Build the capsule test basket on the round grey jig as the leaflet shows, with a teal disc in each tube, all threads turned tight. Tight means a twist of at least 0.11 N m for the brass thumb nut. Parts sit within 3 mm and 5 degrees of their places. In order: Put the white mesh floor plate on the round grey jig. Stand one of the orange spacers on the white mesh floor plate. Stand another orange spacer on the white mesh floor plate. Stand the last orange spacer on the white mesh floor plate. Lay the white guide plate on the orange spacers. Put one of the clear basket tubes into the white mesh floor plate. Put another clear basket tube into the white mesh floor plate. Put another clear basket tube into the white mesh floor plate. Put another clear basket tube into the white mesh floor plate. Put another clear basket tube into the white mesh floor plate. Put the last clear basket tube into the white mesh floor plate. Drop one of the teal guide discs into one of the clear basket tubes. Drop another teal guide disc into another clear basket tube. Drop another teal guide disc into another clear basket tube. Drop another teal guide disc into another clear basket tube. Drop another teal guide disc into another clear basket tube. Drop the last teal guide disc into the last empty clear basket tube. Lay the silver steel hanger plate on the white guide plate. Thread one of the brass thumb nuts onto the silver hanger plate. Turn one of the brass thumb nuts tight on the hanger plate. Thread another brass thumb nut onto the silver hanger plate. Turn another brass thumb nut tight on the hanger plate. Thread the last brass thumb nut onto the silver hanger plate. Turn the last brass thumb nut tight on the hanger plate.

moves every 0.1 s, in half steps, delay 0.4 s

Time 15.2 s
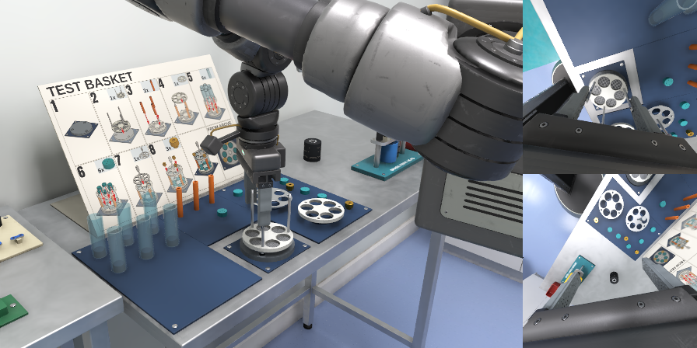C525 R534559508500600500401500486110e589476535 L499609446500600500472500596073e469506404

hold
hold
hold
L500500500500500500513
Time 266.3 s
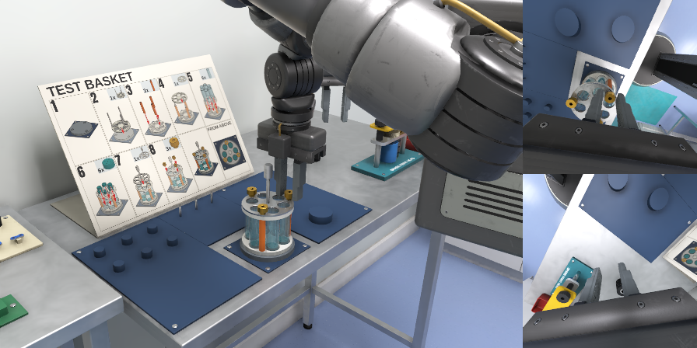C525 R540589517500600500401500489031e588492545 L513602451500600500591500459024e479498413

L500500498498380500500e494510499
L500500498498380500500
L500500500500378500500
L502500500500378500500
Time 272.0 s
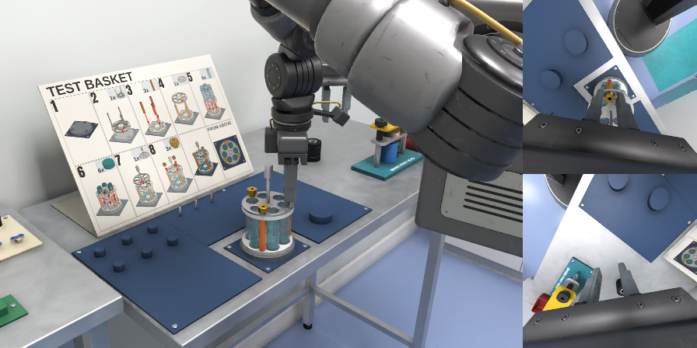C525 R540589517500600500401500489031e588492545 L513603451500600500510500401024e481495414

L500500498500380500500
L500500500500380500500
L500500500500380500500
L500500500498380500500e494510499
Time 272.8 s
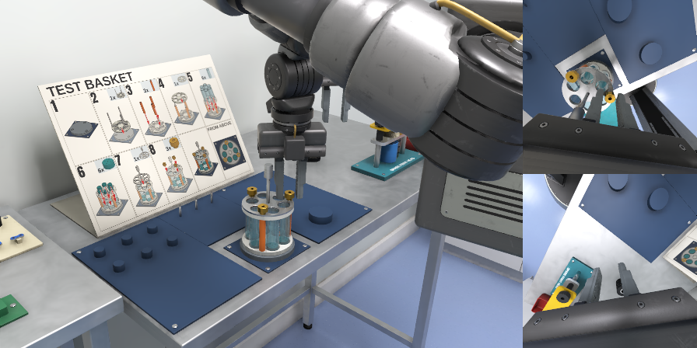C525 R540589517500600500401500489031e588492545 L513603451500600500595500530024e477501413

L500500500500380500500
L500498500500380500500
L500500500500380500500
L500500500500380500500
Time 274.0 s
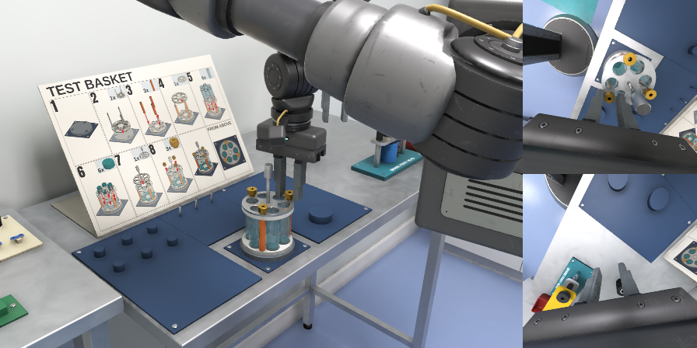C525 R541589517500600500401500489031e588492545 L513603451500600500406500534024e473509412

L500500498500608500500e506486501
L500500500500618500500
L500500500500620500500
L500500500500620500500
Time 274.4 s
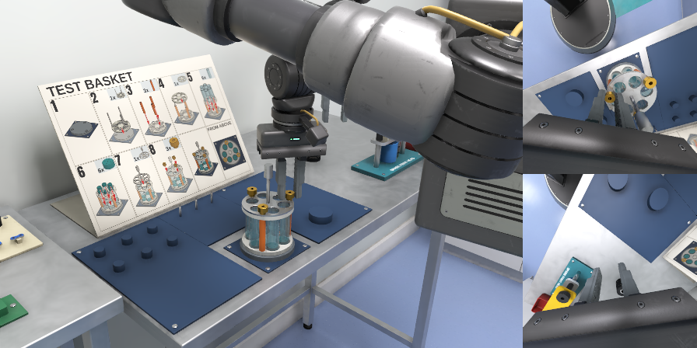C525 R540589517500600500401500489031e587492545 L513603451500600500400500491017e473510412

L500500500500622500500e508482503
L500500500500622500500
L500500500500622500500
L500500500500620500500
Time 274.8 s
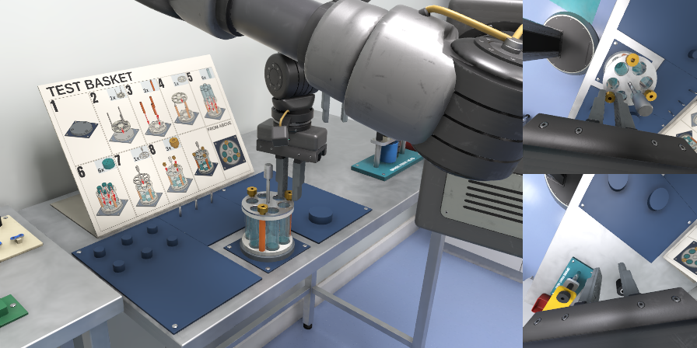C525 R540589517500600500401500489031e588492545 L513603451500600500425500566017e474507412

L500500500500620500500e506484501
L500500500500622500500
L500500500500622500500
L500500500500620500500e506484501
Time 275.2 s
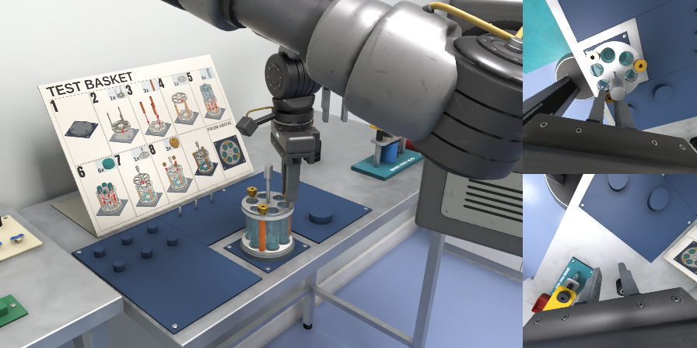C525 R540589517500600500401500489031e587492545 L513603451500600500488500599017e475505412

L500500500500620498500
L500500500500620498500
L500500500500622500500e508484501
L500500500500622500500
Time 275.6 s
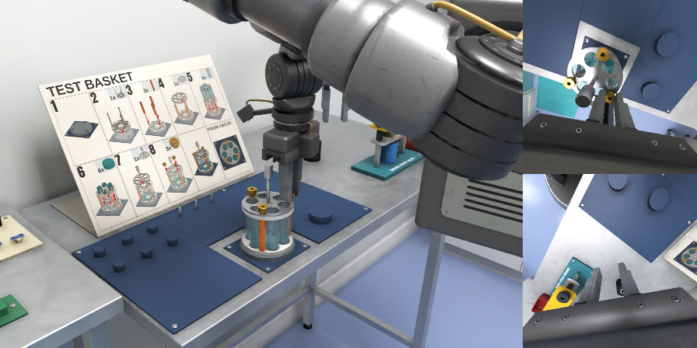C525 R540589517500600500401500489031e588492545 L513603451500600500565500576017e476502413

L500500500500620500500
L500500500500620498500e508484501
L500500500500620498500
L500500500500620500500
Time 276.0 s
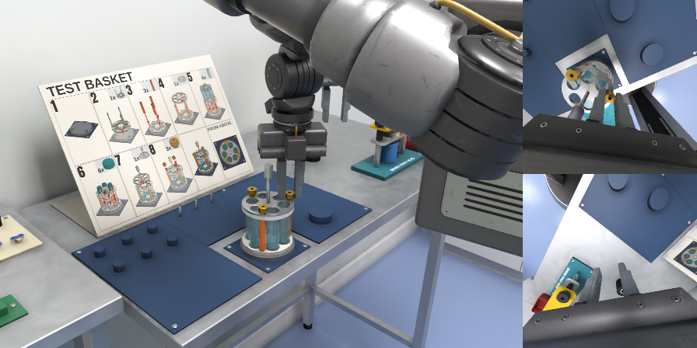C525 R540589517500600500401500489031e587492545 L513603451500600500600500502017e478499413

L500500500500620500500
L500500500500622500500e510486503
L500500500500622500500
L500500500500620500500
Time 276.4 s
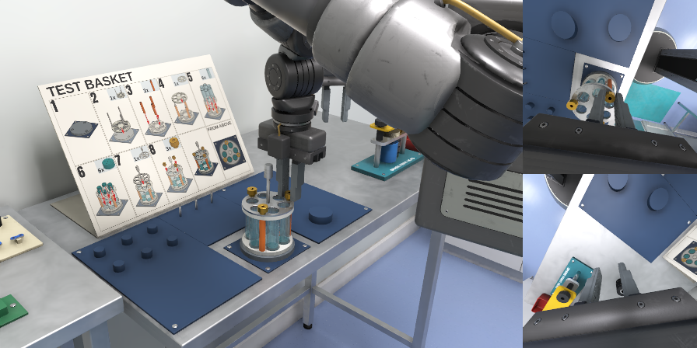C525 R540589517500600500401500489031e587491545 L513603451500600500561500421017e480496414

L500500500500620500500e512484501
L500500500500614498510
L500500500500574500507
L500500500500532500500
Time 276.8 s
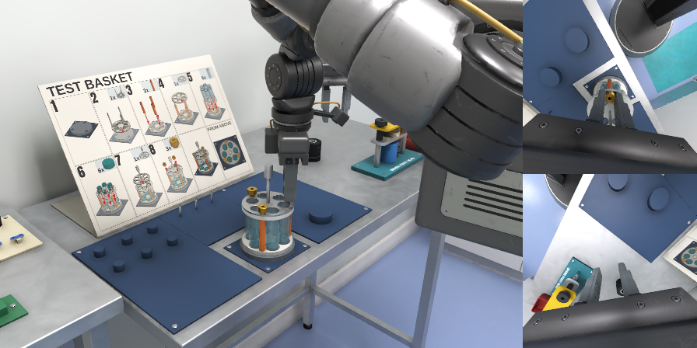C525 R540589517500600500401500489031e587491545 L513603451500600500493500400017e482494414

hold
hold
hold
hold
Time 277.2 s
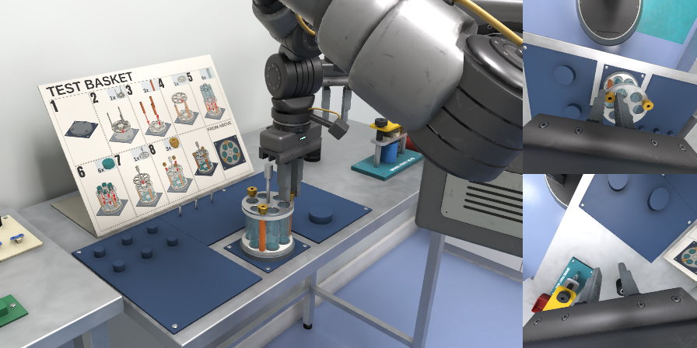C525 R541589517500600500401500489031e588492545 L513603451500600500429500430020e484492415

hold
L500500498500454500500
L500500498500408500500e492508497
L500500500500382500500
L500500500500380500500
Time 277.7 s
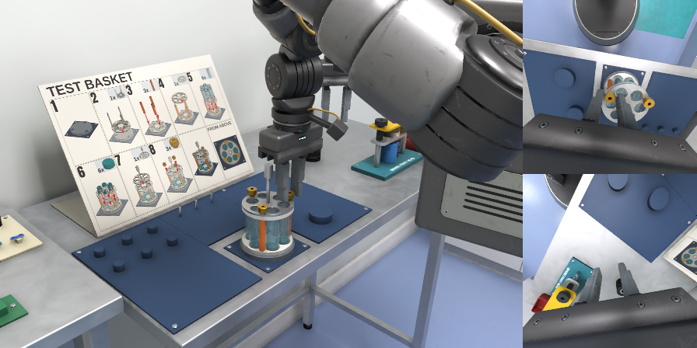C525 R540589517500600500401500489031e588492545 L513603451500600500427500432024e484492415

L500500500500380500500
L500500500500378500500e492510497
L500500500500380500500
L500500500500378500500
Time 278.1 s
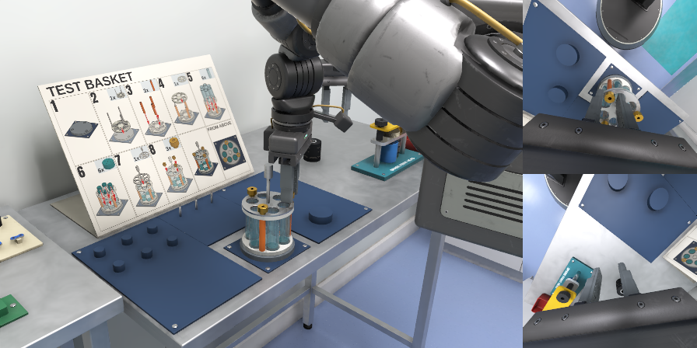C525 R540589517500600500401500489031e588492545 L513603451500600500489500401024e482494414

L500500500500380500500
L500500500500380500500
L500500500500380500500e494510499
L500498500500380502500
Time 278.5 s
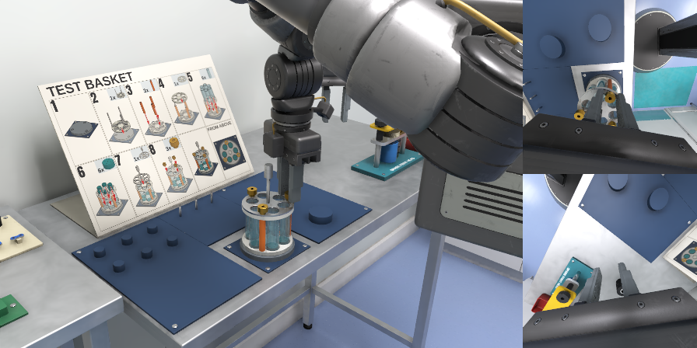C525 R540589517500600500401500489031e588492545 L513603451500600500558500419024e480496414

L502498500498380502500
L502500498500378500500
L500500500500380500500e492512497
L498500498500380500500
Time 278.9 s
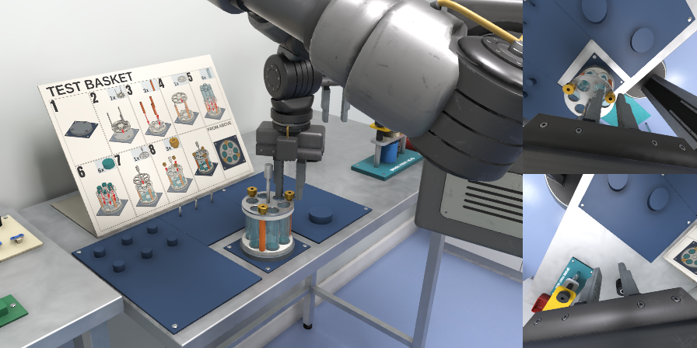C525 R540589517500600500401500489031e588492545 L513603451500600500600500498024e478499413

L500500500500378500500
L502500500500380500500e494512499
L500500500500380500500
L500500500500380500500
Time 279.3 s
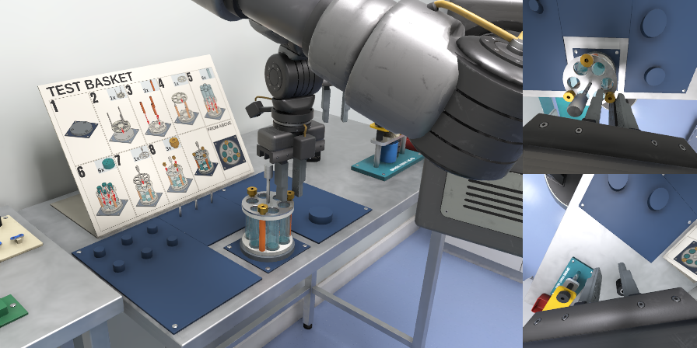C525 R540589517500600500401500489031e588492545 L513603451500600500568500573024e476502413

L500500500500380500500
L500500500498380500500e498510502
L500500500498378500500
L500500498500378500500
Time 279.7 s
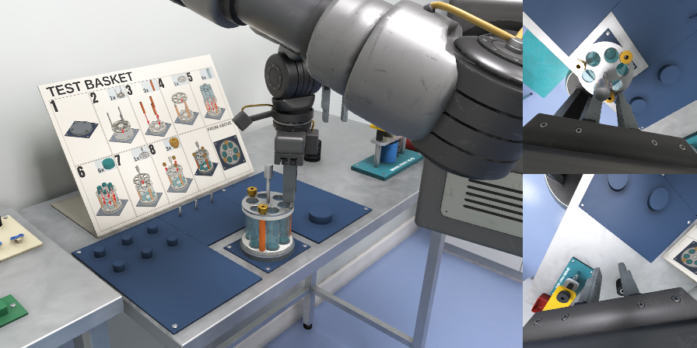C525 R541589517500600500401500489031e588492545 L513603451500600500492500600024e475505412

L500500498500378500500
L500500498500380500500e494510497
L500500500500380500500
L500500500500394500476
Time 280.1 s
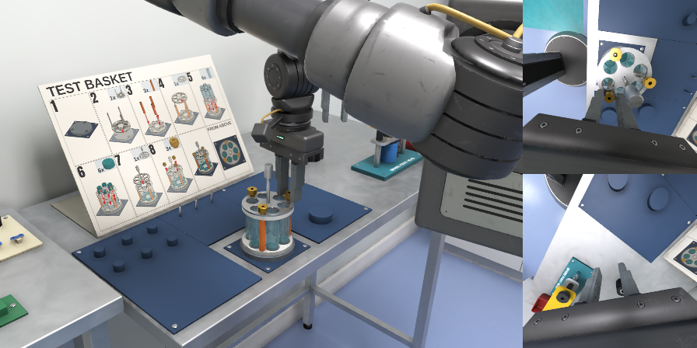C525 R540589517500600500401500489031e588492545 L513603451500600500428500569024e474507412

L500500500500470500500
L500500500500556500500e506490503
L500500500500608500500
L500500500500620500500
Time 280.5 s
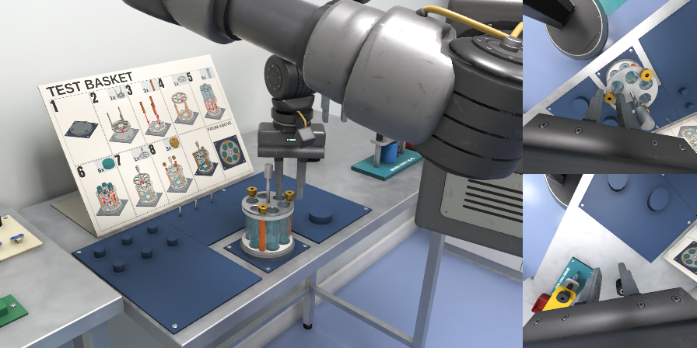C525 R540589517500600500401500489031e588492545 L513603451500600500401500486023e473510411

L500500500500622500500
L500500500500622500500e508484503
L500500500500622500500
L500500500500620500500
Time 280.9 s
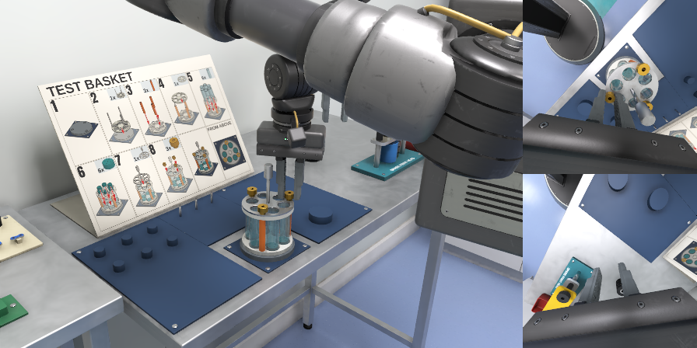C525 R540589517500600500401500489031e587492545 L513603451500600500408500539017e473509412

L500500500500620500500
L500500500500620500500e508484503
L500500500500620500500
L500500500500620500500
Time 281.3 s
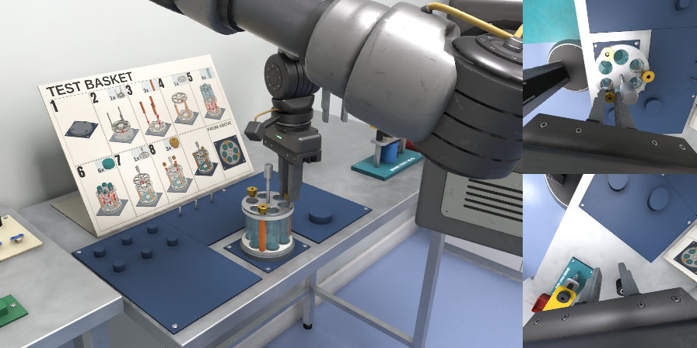C525 R540589517500600500401500489031e587492545 L513603451500600500468500595017e474506412

L500500500500622500500e508484501
L500500500500620500500
L500500500500620500500
L500500500500622498500e506486501
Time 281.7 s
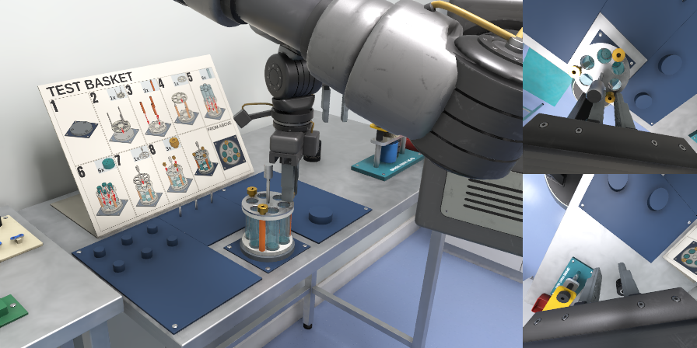C525 R540589517500600500401500489031e587491545 L513603451500600499548501588017e476503413

L500500500500622498500
L500500500500622498500
L500500500500620500500e506486501
L500500500500620498500
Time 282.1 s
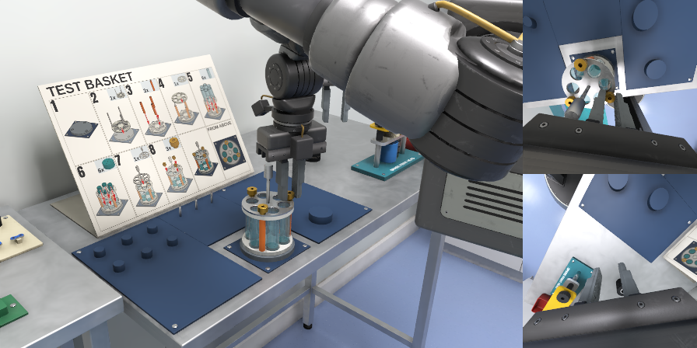C525 R540589517500600500401500489031e588492545 L513603451500600499597500523017e478500413

L500500500500620498500e510484501
L500500500500620498500
L500500500500620500500
L500500500500620500500
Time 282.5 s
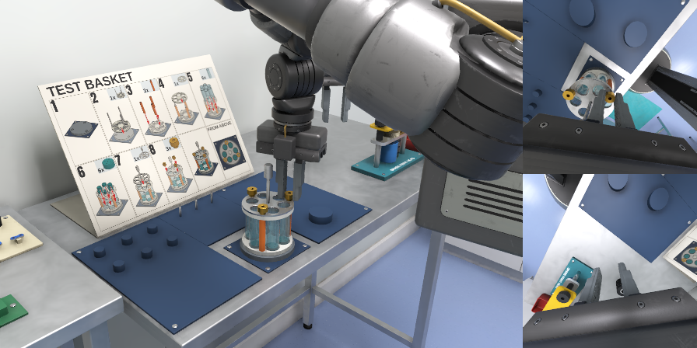C525 R540589517500600500401500489031e587492545 L513603451500600500582500443017e479498414

L500500500500620500500e512484503
L500500500500622500500
L500500500500622500500
L500500500500614500510e510486503
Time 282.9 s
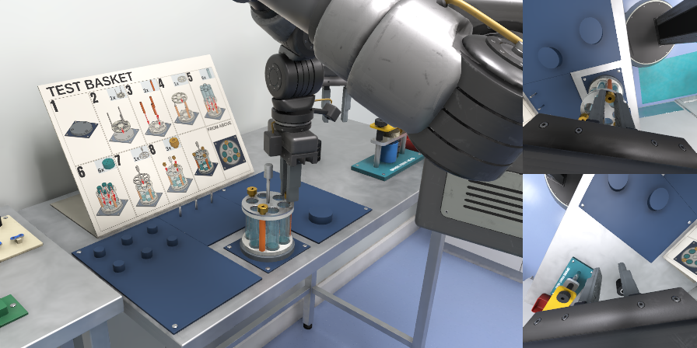C525 R540589517500600500401500489031e588492545 L513603451500600500524500403017e481496414

L500500500500576500507
hold
hold
hold
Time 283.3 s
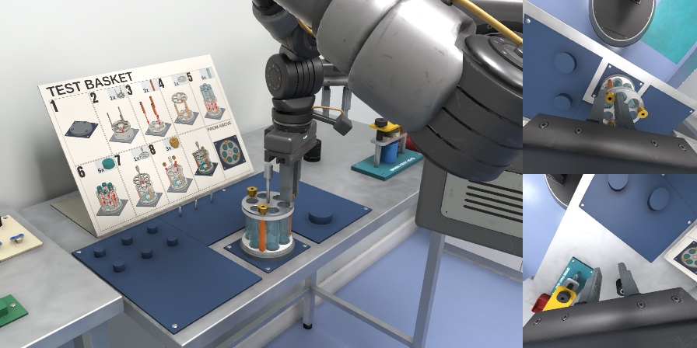C525 R540589517500600500401500489031e588492545 L513603451500600500437500422017e483492415

hold
L500500498500454500500
L500500500500408500500
L500500500500382500500e489512495
L500500500500380500500
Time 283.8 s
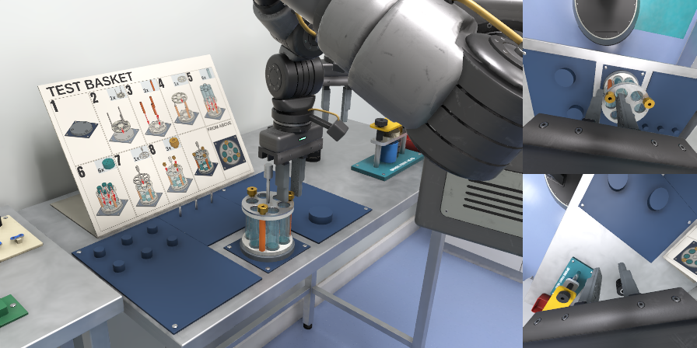C525 R540589517500600500401500489031e587491545 L513603451500600500427500431024e484492415

L500500500500380500500
L500500500500380500500e490510497
L500500500500380500500
L500500498500378500500
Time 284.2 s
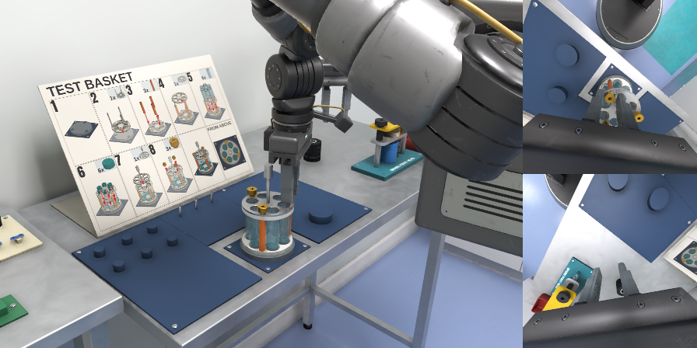C525 R540589517500600500401500489031e587492545 L513603451500600500479500402024e482494415

L500500500500380500500
L500500500500380500500e492510497
L500500500500380500500
L500498500500378502500
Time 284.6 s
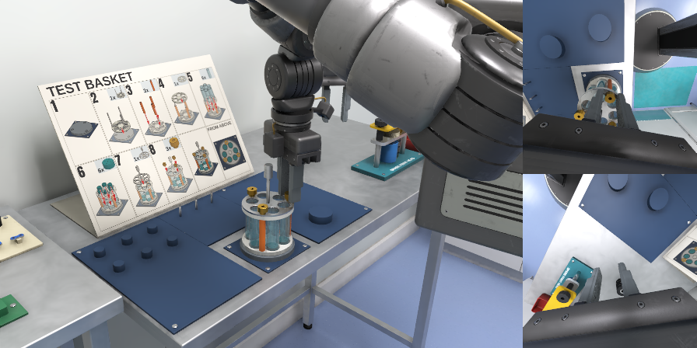C525 R540589517500600500401500489031e588492545 L513603451500600500567499425024e480497414

L500500500500380502500
L500500500500380500500
L502500498500380500500e494512499
L500500498500380500500
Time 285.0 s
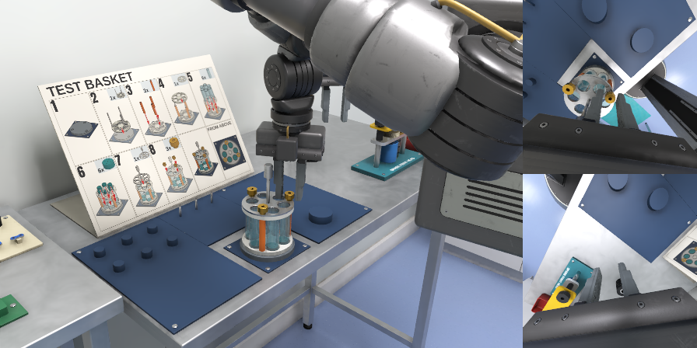C525 R540589517500600500401500489031e588492545 L513603451500600500600500499024e478500413

L500500500500382500500
L500500500500380500500e496512500
L500500500500378500500
L500500500500380500500
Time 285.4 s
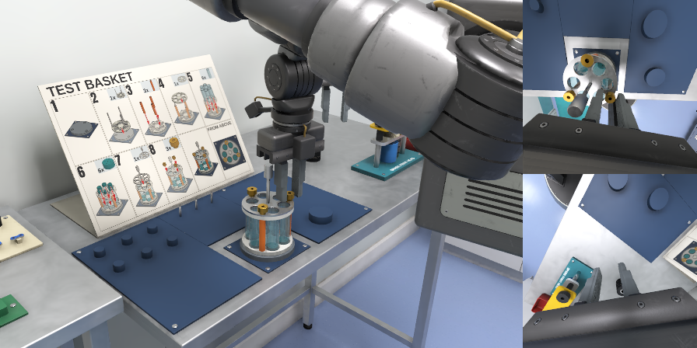C525 R540589517500600500401500489031e587491545 L513603451500600500568500573024e476502413

L500500500498380500500
L500500500498378500500e494510499
L500500500500380500500
L500500498500380500500
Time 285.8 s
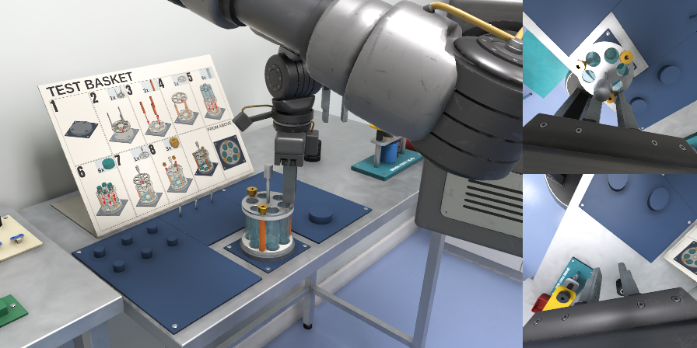C525 R540589517500600500401500489031e588492545 L513603451500600500492500600024e475505412

L502500498500380500500e496512500
L500500500500380500500
L500500500500380500500
L500500500500394500476
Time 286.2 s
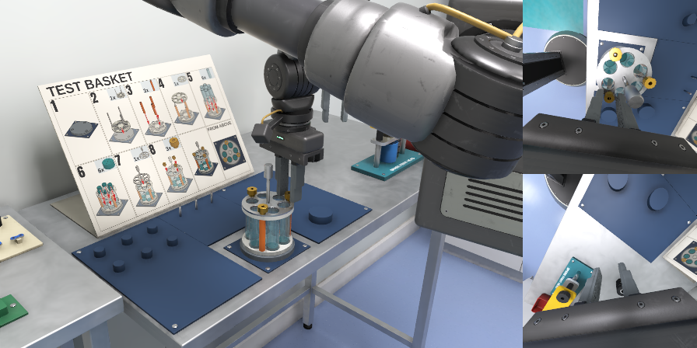C525 R540589517500600500401500489031e587491545 L513603451500600500420500561024e474508412

L500500500500470500500e500500500
L500500500500552500500
L500500500500602500500
L500500498500612500500
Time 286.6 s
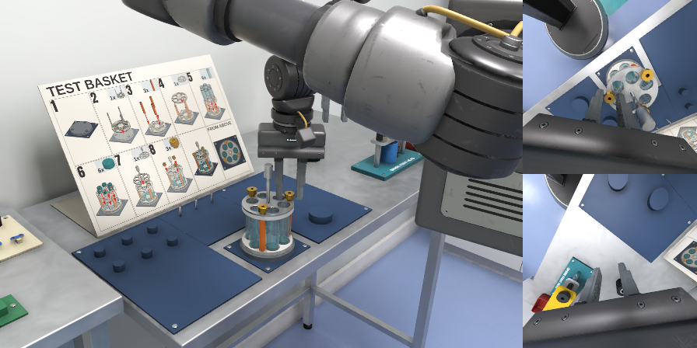C525 R540589517500600500401500489031e587492545 L513603451500600500400500493024e473510412

L500500500500614500500e508484503
L500500500500614500500
L500500500500614500500
L500500500500612500500
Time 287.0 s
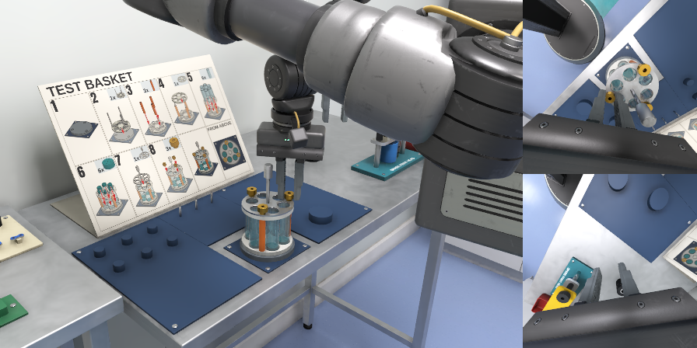C525 R540589517500600500401500489031e587492545 L513603451500600500403500526017e473510412

L500498500500614500500e508484503
L500498500500614500500
L500500500500612500500
L500500500500612500500e506484501
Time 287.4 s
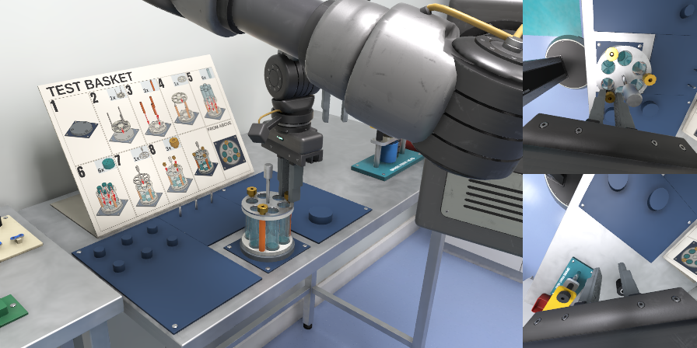C525 R540589517500600500401500489031e587492545 L513603451500600500458500591017e474507412

L500500500500612500500
L500498500500614500500
L500498500500612500500
L500498500500614500500e508484501
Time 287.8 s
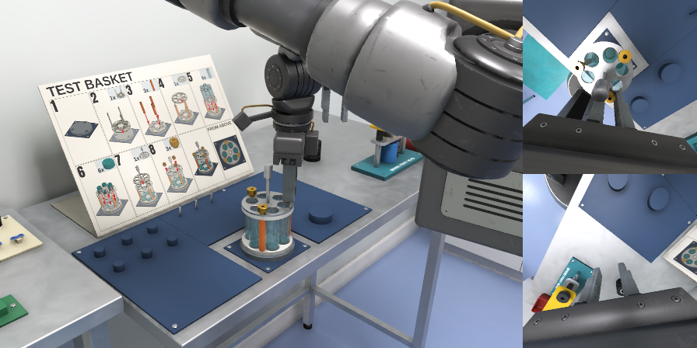C525 R540589517500600500401500489031e587491545 L513603451500600500534500594017e476504413

L500500500500612500500
L500500500500612500500
L500498500500612498500e508484501
L500498500500614498500
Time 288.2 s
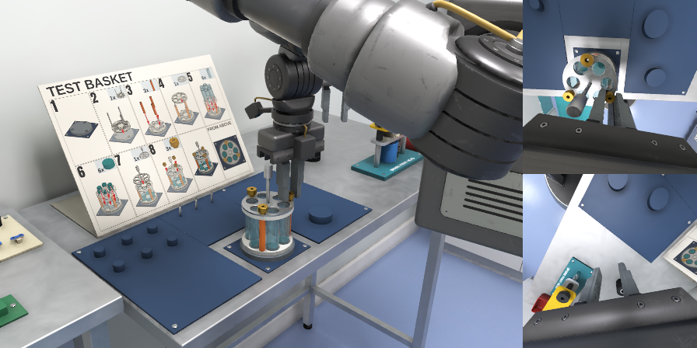C525 R540589517500600500401500489031e588492545 L513603451500600499591500542017e477501413

L500498500500614500500
L500500500502614500500
L500500500502614500500e510484501
L498500500500606500500
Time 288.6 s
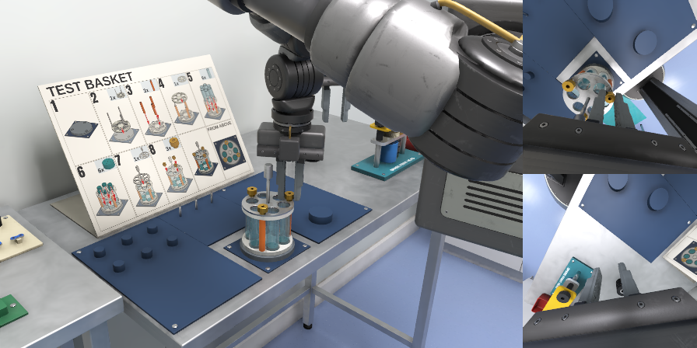C525 R540589517500600500401500489031e588492545 L513603451500600499597500476017e478499413

L498500500500572500500
L500500500500530500500
hold
L498500500500502500500
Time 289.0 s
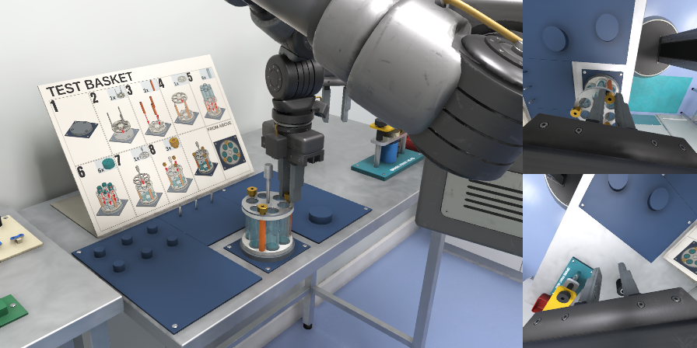C525 R541589517500600500401500489031e588492545 L513603451500600500545500411017e480496414

hold
hold
hold
L500500500500544500500
L500500500500588500500
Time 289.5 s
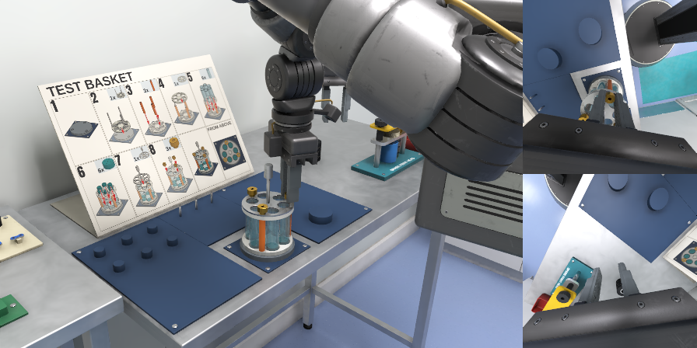C525 R540589517500600500401500489031e588492545 L513603451500600500533500406017e480496414

L500500502500612500500e513484506
L500498502500608500500
L500498500500572500500
hold
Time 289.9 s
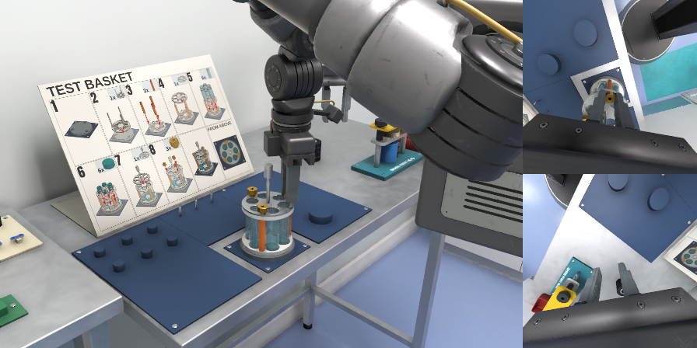C525 R540589517500600500401500489031e588492545 L513603451500600500506500400017e481495414

hold
hold
hold
L500500500500502500510
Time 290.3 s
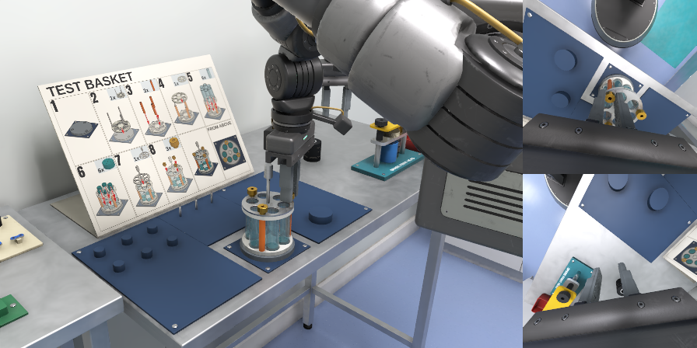C525 R540589517500600500401500489031e587492545 L513603451500600499457500410017e483493415

L500500500500502500507
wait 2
L500496500
L500482498
L499464496500500500506
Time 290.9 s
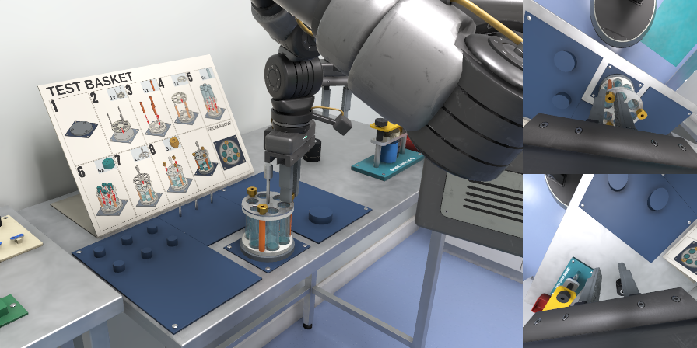C525 R540589517500600500401500489031e588492545 L513603451500600499456500410025e483493415

L494446483
L488436470500500500513
L480432451
L472434436500500500509e486442416
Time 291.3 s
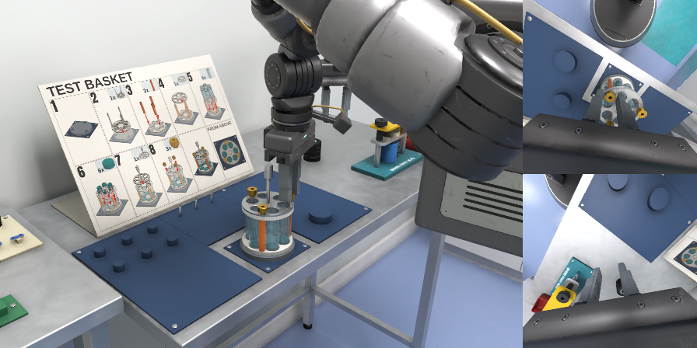C525 R540589517500600500401500489031e588492545 L513601451500600500456500410024e483490413

L463444421e482450403
L455456412500500500508e475462394
L445468409e469478389
L436478411498500500509e469490389
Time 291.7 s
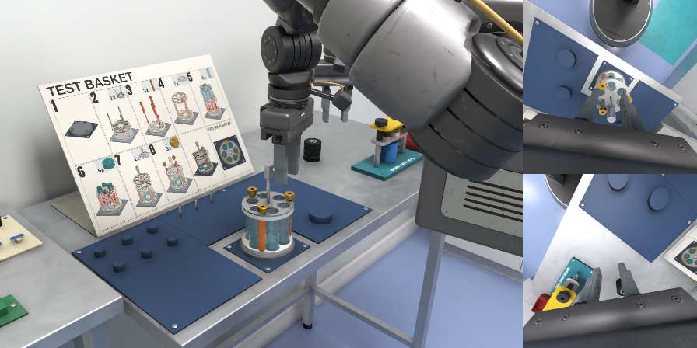C525 R541589517500600500401500489031e588492545 L510590446500600500456500410037e482483404

L427488420e471502394
L422496434498500500505e473510406
L425500452e473520424
L437502468e471532442
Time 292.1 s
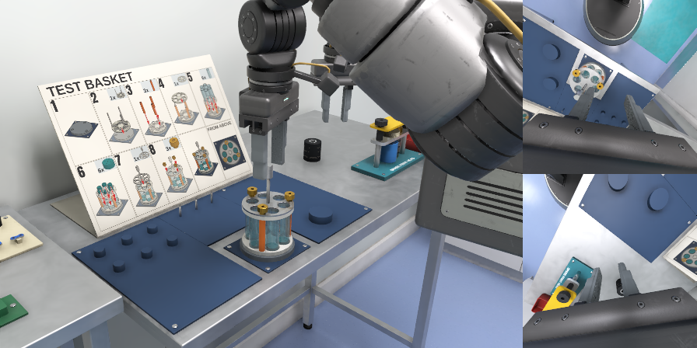C525 R541589517500600500401500489031e588491545 L502580429500600501456501410054e477475383

L454502482e476530463
L467502492e488516480
L482502498
L496500500500500502503
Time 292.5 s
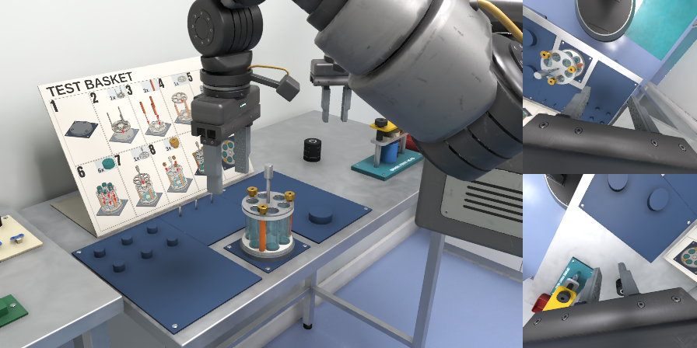C525 R540589517500600500401500489031e588492545 L485579414501600500456500410068e470479361

hold
hold
hold
hold
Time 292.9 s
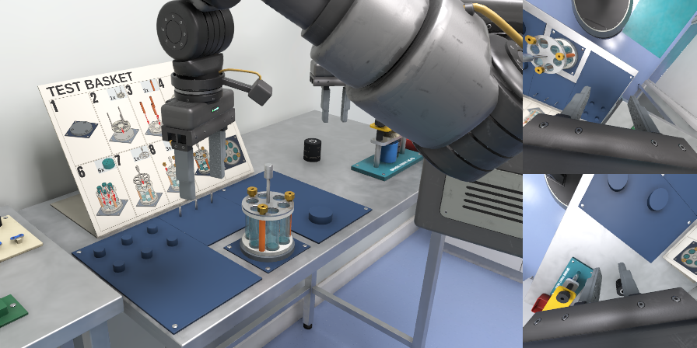C525 R540589517500600500401500489031e588492545 L479579412501600500456500410068e468481359

hold
L500500500
hold
hold
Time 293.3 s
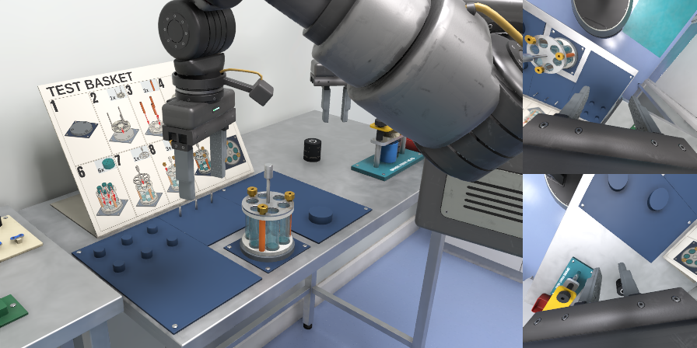C525 R540589517500600500401500489031e588492545 L480579412500600500456500410071e468481359

hold
hold
hold
hold
